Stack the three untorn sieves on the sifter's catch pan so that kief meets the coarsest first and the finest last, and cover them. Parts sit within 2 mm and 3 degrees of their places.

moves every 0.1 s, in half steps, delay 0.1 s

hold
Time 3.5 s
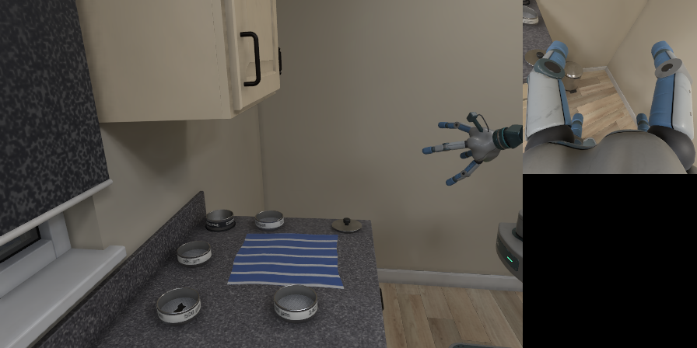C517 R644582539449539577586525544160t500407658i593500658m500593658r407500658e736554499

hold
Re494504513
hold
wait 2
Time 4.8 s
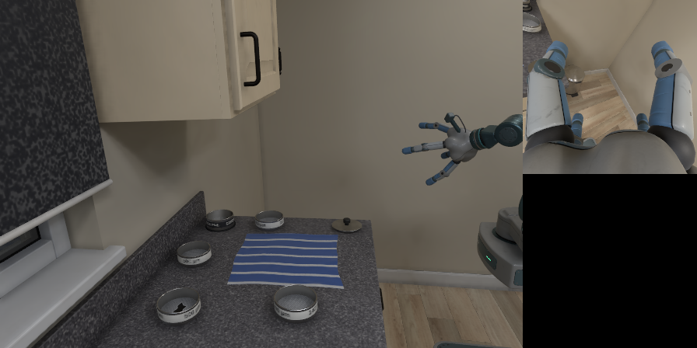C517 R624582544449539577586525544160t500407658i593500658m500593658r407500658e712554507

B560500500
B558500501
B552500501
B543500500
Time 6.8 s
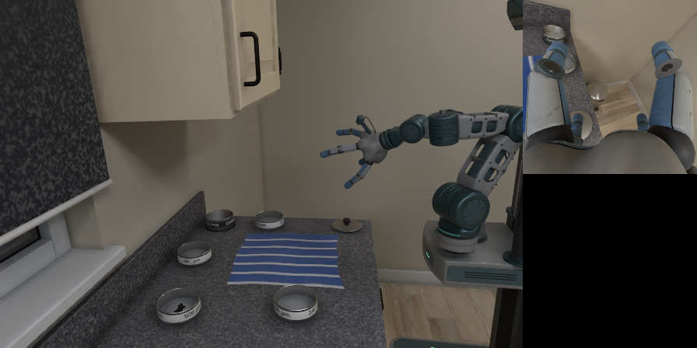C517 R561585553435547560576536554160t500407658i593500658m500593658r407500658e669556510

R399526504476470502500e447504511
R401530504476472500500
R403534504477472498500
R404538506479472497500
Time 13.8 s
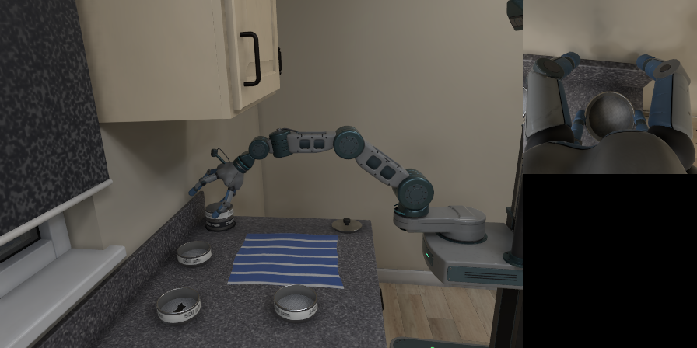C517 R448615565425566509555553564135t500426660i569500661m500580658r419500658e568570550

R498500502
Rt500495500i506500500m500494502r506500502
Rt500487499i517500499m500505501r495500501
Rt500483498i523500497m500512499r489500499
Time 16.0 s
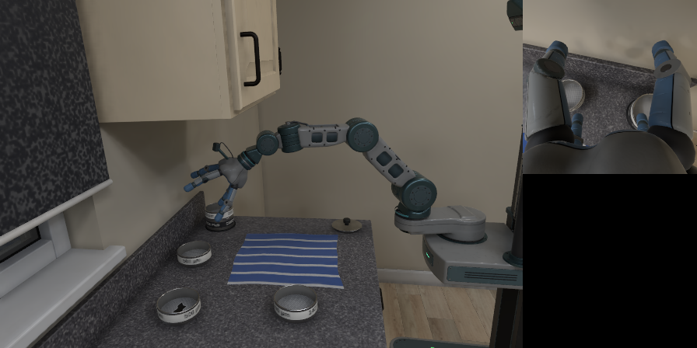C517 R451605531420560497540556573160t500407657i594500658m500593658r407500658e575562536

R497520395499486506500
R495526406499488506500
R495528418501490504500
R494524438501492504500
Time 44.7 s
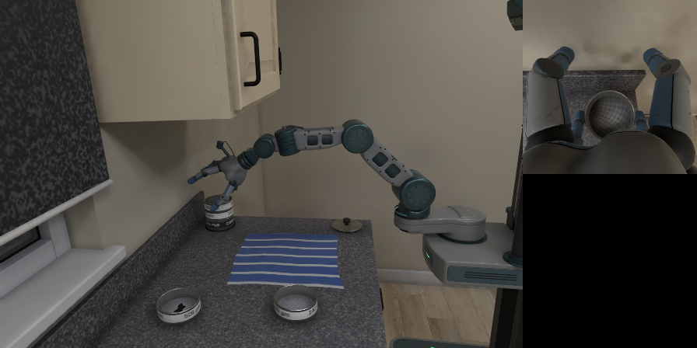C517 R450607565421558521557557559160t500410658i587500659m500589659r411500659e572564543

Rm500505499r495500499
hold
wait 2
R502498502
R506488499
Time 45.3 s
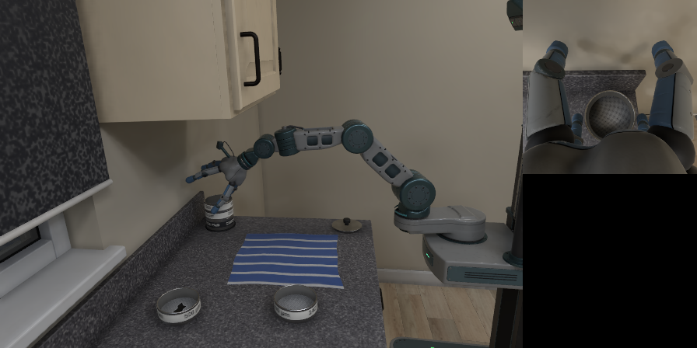C517 R450607565421558521557557559160t500407658i594500657m500594657r406500657e573564543

R512474498
R524464488500498500500
R540464473500496500500
R555472451500492500500
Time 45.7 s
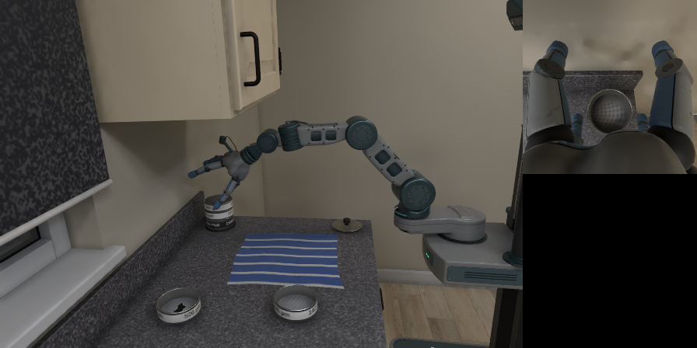C517 R455601563420557520556557560160t500407658i594500657m500594657r406500657e578559542

R561484427500486500500
R563494413500484500500
R562500407500482500500
R559504403500482500500
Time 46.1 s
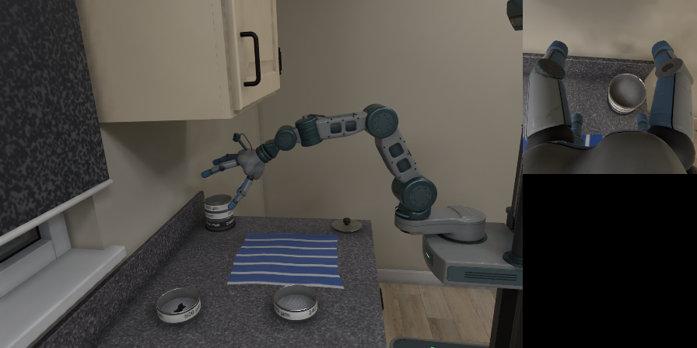C517 R468599545418556511549557566160t500407658i594500657m500594657r406500657e592551537

R557506402500480498500e552480485
R555508402500478498500e547484490
R553508404500478500500
R553508402500478500500
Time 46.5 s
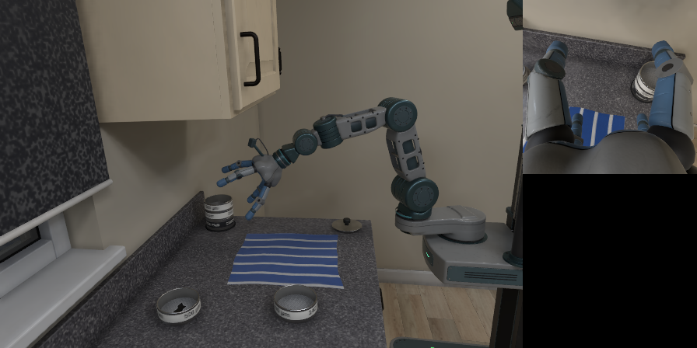C517 R480600525417556499538558573160t500407658i594500657m500594657r406500657e603547534

R553510400500478500500
R551510402500478500500
R551512403500476498500
R551512401498476498500
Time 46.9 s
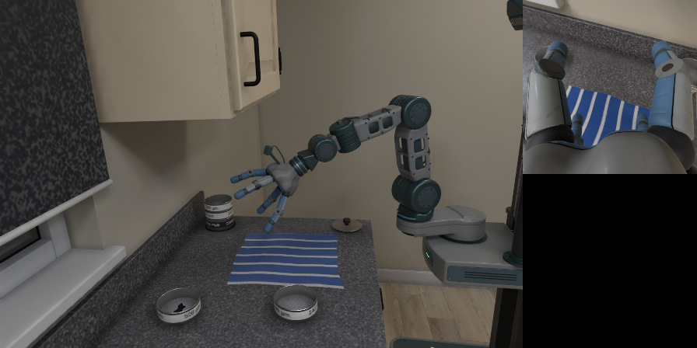C517 R491602503418556485525557578160t500407658i594500657m500594657r406500657e611546531

R551512403498476500500
R551512401500478500500
R549514401500478500500
R546514399498478500500
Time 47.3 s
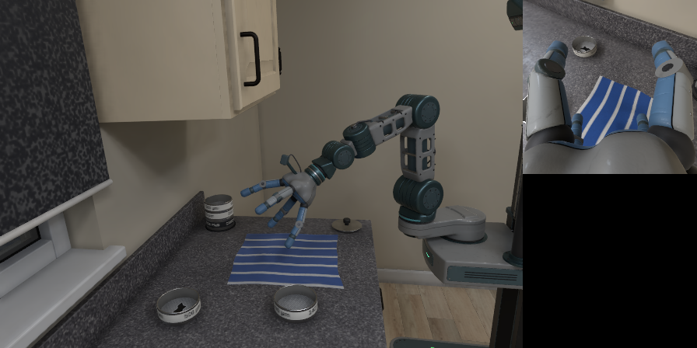C517 R501605482422555472512558581160t500407658i594500657m500594657r406500657e615545528

R547516401498480500500
R547518401500480500500
R546520399500480500500
R541520404500484500500
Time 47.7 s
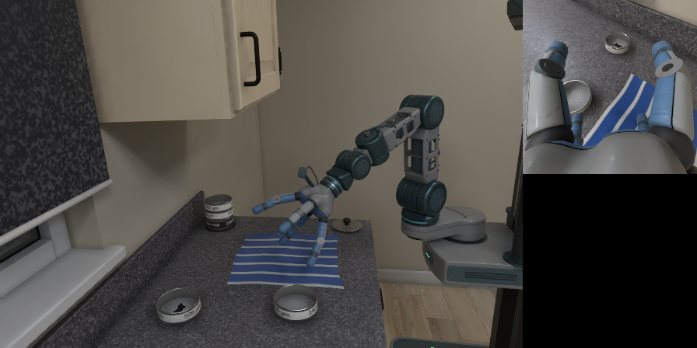C517 R511609460426555460500558581160t500407658i594500657m500594657r406500657e615545522

R536518411498486500500
R529518426498490500500
R520514446500492500500
R513510467
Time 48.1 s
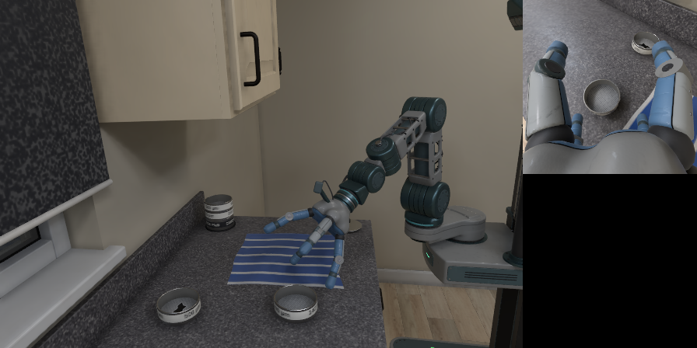C517 R518613444430555454493559581160t500407658i594500657m500594657r406500657e614546515

hold
R502500498
hold
hold
R489510492
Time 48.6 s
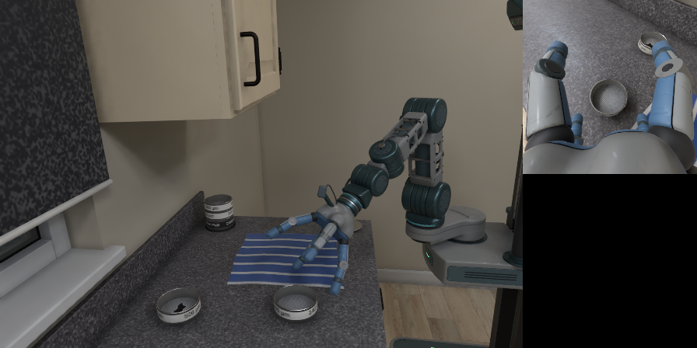C517 R518613442430555454493559581160t500407658i594500657m500594657r406500657e614546514

R477522483498500500500
R468532477
R464534476
R466528475
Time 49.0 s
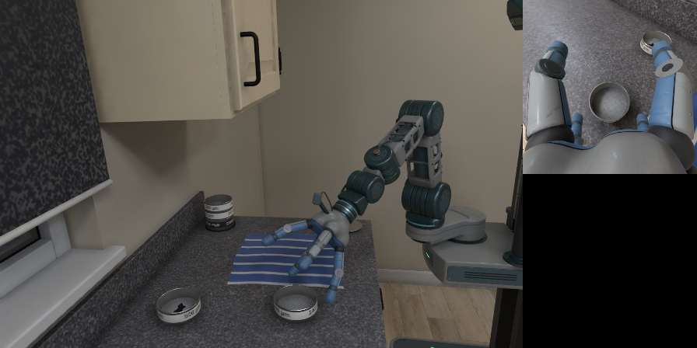C517 R512619438430555454493559580160t500407658i594500657m500594657r406500657e606548508

R470522479498498500500t500506500i494500500m500493500r506500500
R479514483t500512500i488500500m500487500r512500500
R482508491t500511500i488500500r512500500
Rt500505500i496500500m500496500r505500500
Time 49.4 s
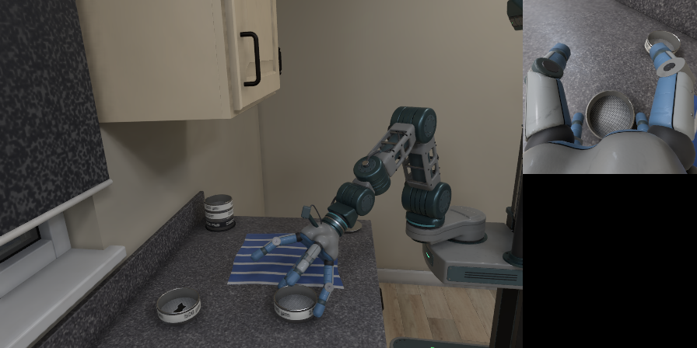C517 R507622434431554453492560580150t500416658i585500658m500585658r414500658e601551504

Rt500502500i495500501m500495501r504500501
Rt500505501i491500502m500490502r509500502
R500500500t500507502i488500503m500487503r512500503
Rr512500503
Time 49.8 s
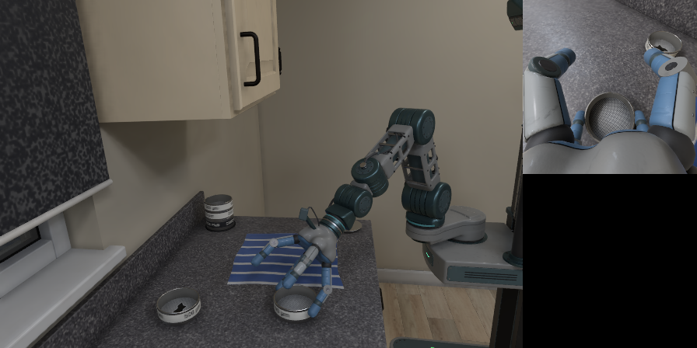C517 R507623434430554453492560580139t500423659i575500660m500581658r419500658e601551504

hold
Ri497500500r511500502
hold
Ri499500500
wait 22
R499482504500502500500
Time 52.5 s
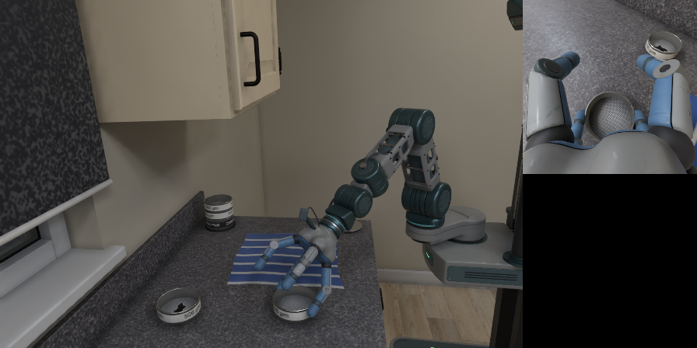C517 R507623434430554453492560580137t500425660i569500661m500581659r419500659e601551503

R498462511500504500500
R493444530500506500500
R484434553502510500500
R478436575502514500500
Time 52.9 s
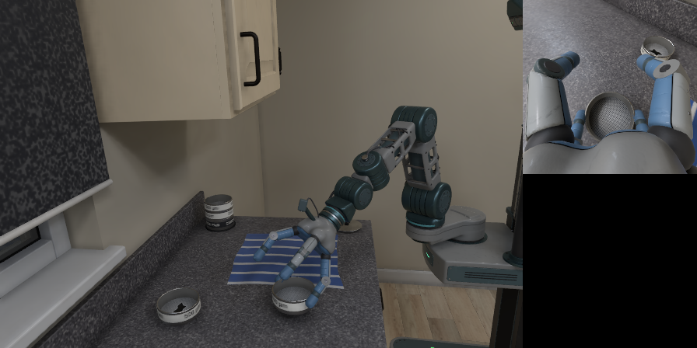C517 R505614438429554455495560580137t500425660i569500661m500581659r419500659e605549508

R475442583500516500500
R474450589500518500500
R473456596500518498500
R471462598500518498500
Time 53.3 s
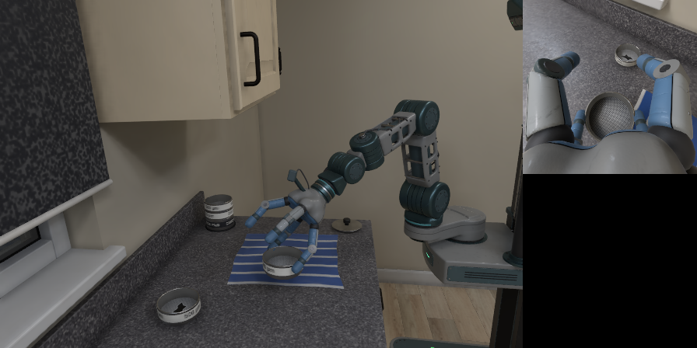C517 R500602456424554464504559580137t500425660i569500661m500581659r419500659e609547517

R469468598500520500500
R469472598502522500500
R471474598502522500500
R472478602500522500500
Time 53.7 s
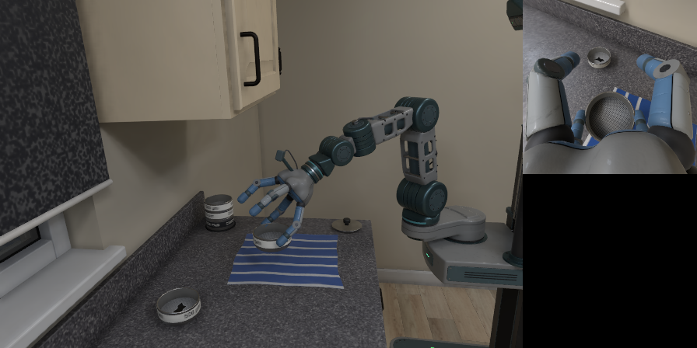C517 R494596477420555476517559579137t500425660i569500661m500581659r419500659e610546523

R472480600500522500500
R470482602500522500500
R470484600500522500500
R470488602500522498500
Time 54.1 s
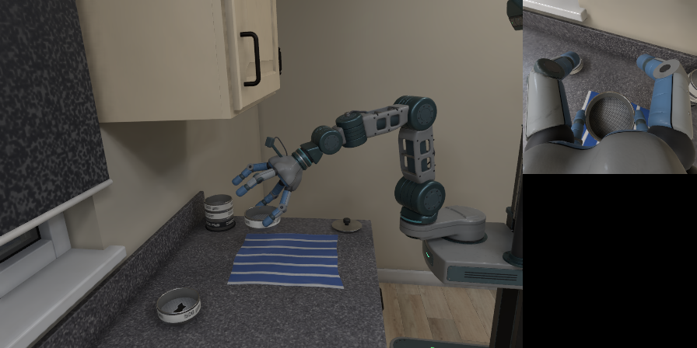C517 R487592499417555489529559575137t500425660i569500661m500581659r419500659e610546527

R470488602502520500500
R470492602502520500500
R468494602500520500500
R468496601500520500500
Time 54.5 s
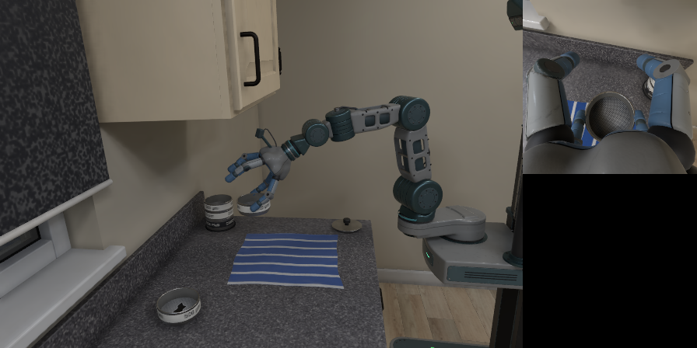C517 R481590521417555502540558570137t500425660i569500661m500581659r419500659e605547531

R468500602500520500500
R468502602500518500500
R468504601500516500500
R471506594500514500500
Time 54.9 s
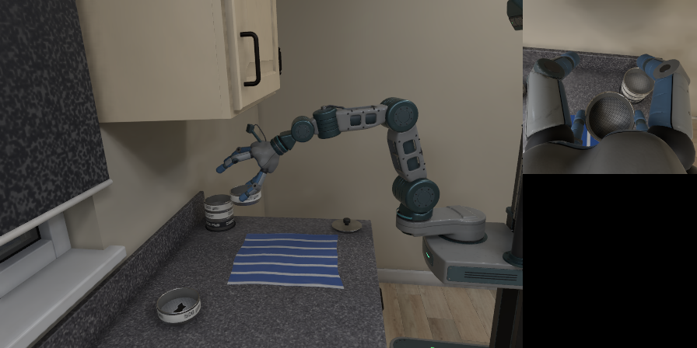C517 R474590543418556513550558564137t500425660i569500661m500581659r419500659e598548536

R473508581500512500500
R478508562500508500500
R483508543500506502500
R491504522
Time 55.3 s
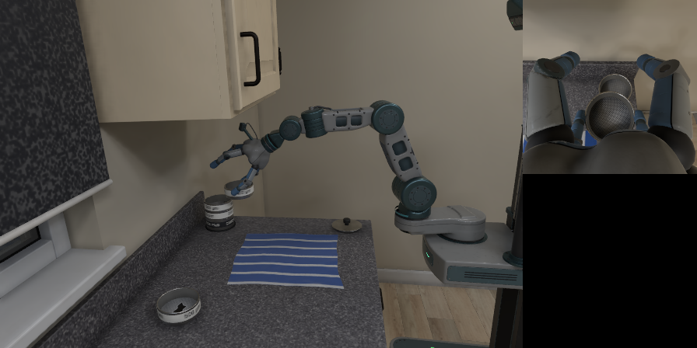C517 R469592559420556519555558560137t500425660i569500661m500581659r419500659e592551540

hold
hold
hold
hold
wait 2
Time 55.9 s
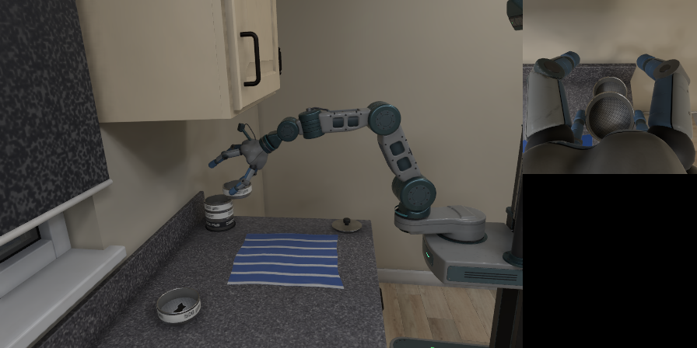C517 R468592561419555520555559560137t500425660i569500661m500581659r419500659e592551541

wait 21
R483502505501500494500
R463506510500500490500
R446512515498500488500
R442512516498500488500
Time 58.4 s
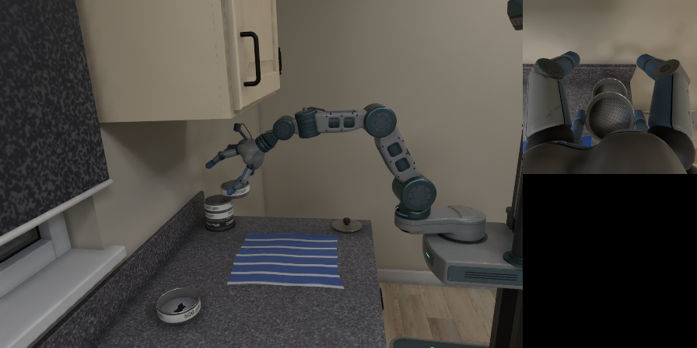C517 R461594563423560520558555559137t500425660i569500661m500581659r419500659e583556542

R443512513498500488500
R447512511499500492500
R459510509
R471508509
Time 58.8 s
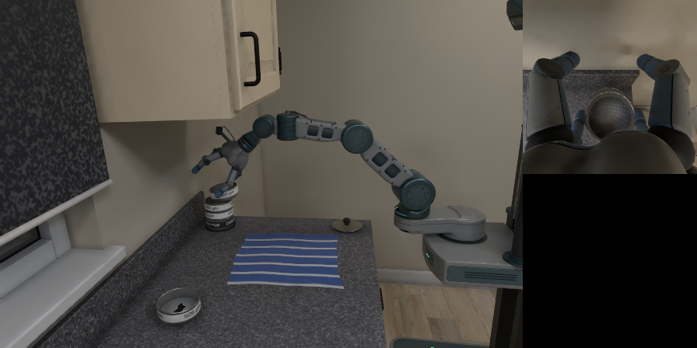C517 R451597565427566519562552559137t500425660i569500661m500581659r419500659e568569544

R481504505
R487504504501500504500
R496502501502500510500
R508502499502500514500
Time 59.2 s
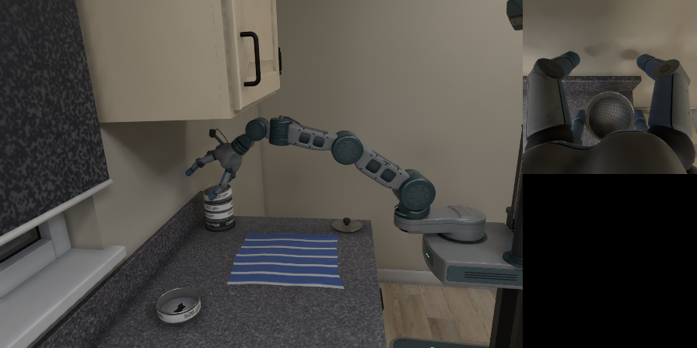C517 R447598566426564519561553559137t500425660i569500661m500581659r419500659e567571544

R514500498503500516500
R512504496502500514500
R508504497
R504504499
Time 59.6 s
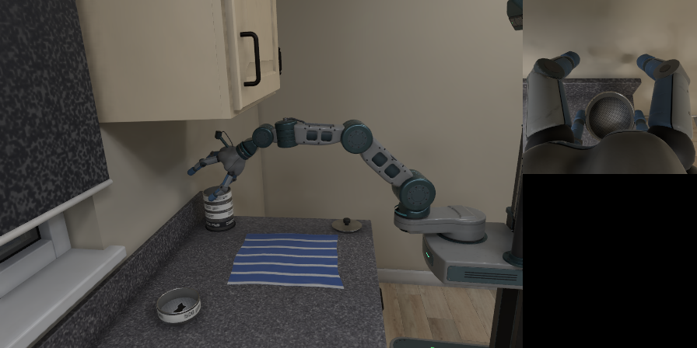C517 R449599565420556520555558560137t500425660i569500661m500581659r419500659e574563544

hold
hold
hold
hold
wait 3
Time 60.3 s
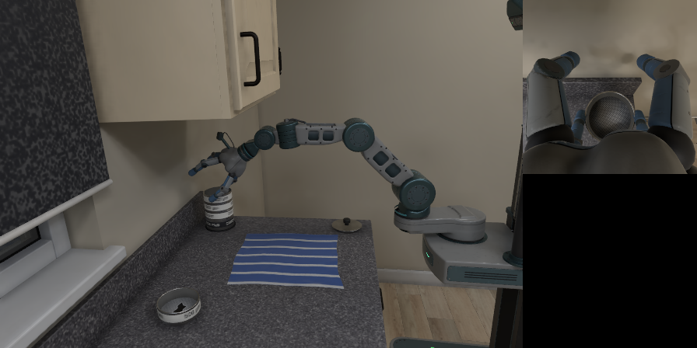C517 R450599565420556520556558560137t500425660i569500661m500581659r420500659e574563544

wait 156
Rr510500502
Rt500495500i506500500m500495502r504500502
Rt500487499i516500499m500505501r494500501
R500502500t500483498i522500497m500511499r488500499
Rt500487498i518500497m500512498r488500498
Rm500508498
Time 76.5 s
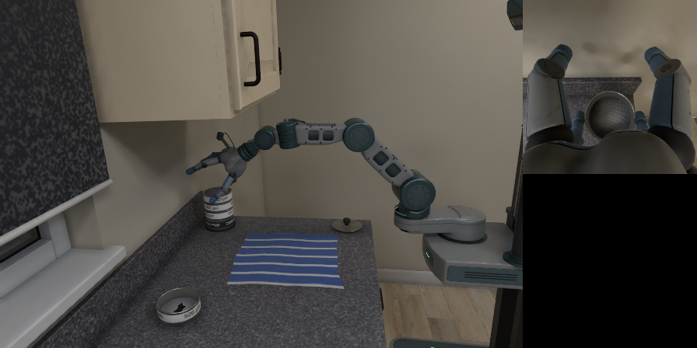C517 R450600565420556520556558560160t500408658i589500659m500591658r409500659e574563544

Rm500503499r497500499
R500498500
R504496499
R516490497
R531484493
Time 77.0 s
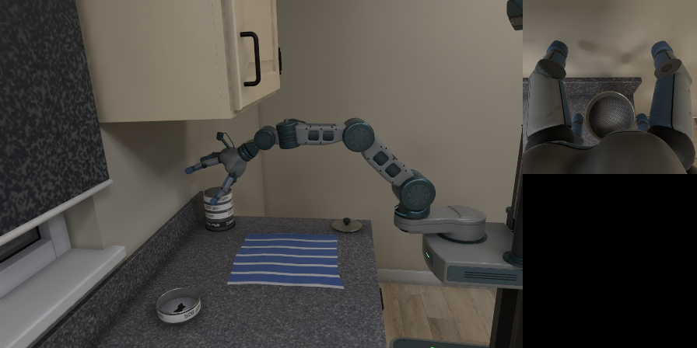C517 R450599565420556520556558560160t500406658i593500658m500594657r407500658e575562543

R553476487
R572470482t500506500i494500500m500494500r506500500
R584476482500496500500t500512500i488500500m500488500r512500500
R588486484500494498500m500488500
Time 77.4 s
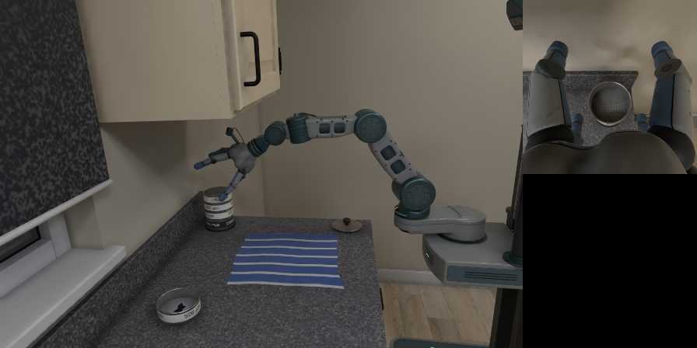C517 R462594562419555520555558560160t500410658i590500658m500590658r410500658e589552541

R589496487499490496500t500510499i490500499m500489499r510500499
R589498487499486496500t500511500i490500500m500489500r510500500
R591502489499484496500t500511500i489500500m500488500r511500500e590478518
R592506491499484496500t500512500i489500500m500488500r511500500
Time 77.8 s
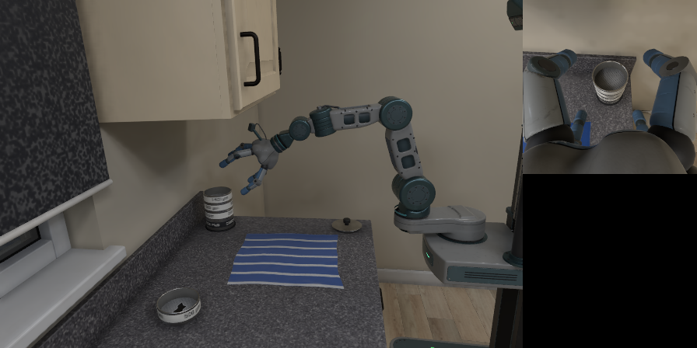C517 R481593559418556514550558565131t500425658i576500658m500576657r423500658e608546543

R590508493499482496500t500511500i489500500m500488500r511500500
R590510491499480496500t500511500i489500500m500488500r511500500
R590512491499478496500t500511500i489500500m500488500r511500500
R590514493499478496500t500511500i489500500m500488500r511500500
